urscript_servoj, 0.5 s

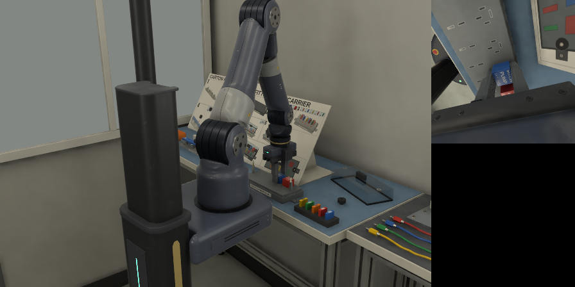R joints -12 38 114 0 28 -70, 386 71 45, 0 0 -100, 99 -13 0, 28. Torso joints 538. Base. Camera -671 -804 636, 63 71 -32, 74 -67 -3
servoj([-0.2138, 0.6599, 1.9892, -0.0003, 0.4872, -1.2247])
rq_move(191)
set_torso([0.538])
set_base([0.000, 0.000, 0.0000])

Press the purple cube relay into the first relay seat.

servoj([-0.2151, 0.6006, 1.9849, -0.0014, 0.5513, -1.2224])
rq_move(154)
set_base([0.000, 0.000, -0.0001])
